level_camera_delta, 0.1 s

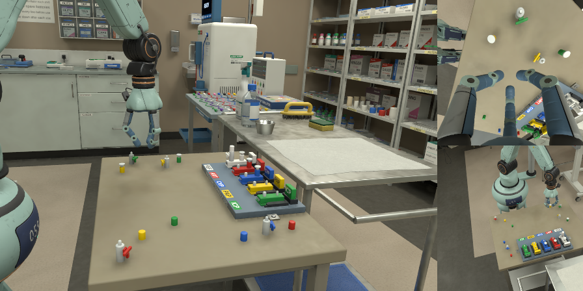R -190 275 957, 2 100 1, 96 -2 27, 26, tips 0 -21 147, 18 10 146, -18 11 147. Base. Camera 374, 1 28 96, 100 -4 0

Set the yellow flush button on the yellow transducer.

R449514511500500501501t500500500i500500500m500500500 B500500500
